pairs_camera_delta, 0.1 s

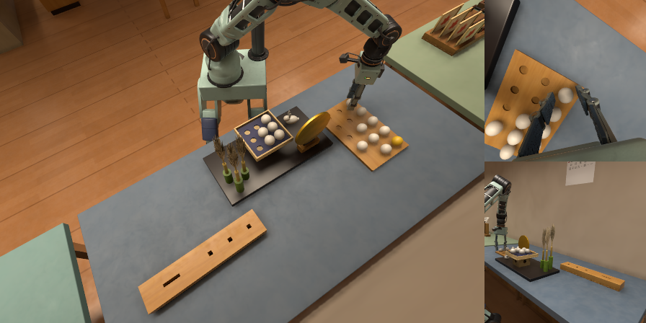R 431 -243 921, 7 47 88, 21 -87 45, 52. Base. Camera 772, -8 -47 -88

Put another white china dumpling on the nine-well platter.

position x=+0 y=+0 z=+0 grip=-21 | base forward=+0 left=+0 turn_left=+0.0
